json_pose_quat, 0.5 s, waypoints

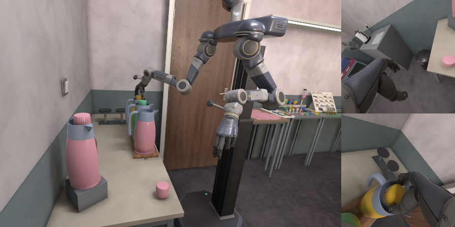R 498 -473 315, -1 0 -100, 39 -92 -1, 68, tips 15 5 124, 24 88 126, 6 88 125, -10 40 66, -22 39 60. L 270 417 290, -1 0 -100, -67 -74 1, 67, tips 15 -6 124, 24 -87 125, 7 -87 125, -10 -41 65, -22 -39 59. Base. Camera 668 1004 635, -28 -92 -29, -96 27 8
{"right": {"position": [0.498, -0.473, 0.315], "rotation": [0.003, -0.980, -0.198, 0.003], "gripper": 0.068, "thumb": [0.015, 0.005, 0.124], "index": [0.024, 0.088, 0.126], "middle": [0.006, 0.088, 0.125], "ring": [-0.010, 0.040, 0.066], "little": [-0.022, 0.039, 0.060]}, "left": {"position": [0.270, 0.417, 0.290], "rotation": [0.002, 0.933, -0.360, -0.003], "gripper": 0.067, "thumb": [0.015, -0.006, 0.124], "index": [0.024, -0.087, 0.125], "middle": [0.007, -0.087, 0.125], "ring": [-0.010, -0.041, 0.065], "little": [-0.022, -0.039, 0.059]}, "base": [0.000, 0.000, 0.000]}

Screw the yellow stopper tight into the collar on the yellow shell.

{"right": {"position": [0.499, -0.472, 0.314], "rotation": [0.005, -0.776, -0.631, -0.001], "index": [0.024, 0.089, 0.126], "ring": [-0.010, 0.040, 0.065]}, "left": {"index": [0.024, -0.088, 0.125], "little": [-0.021, -0.039, 0.059]}}
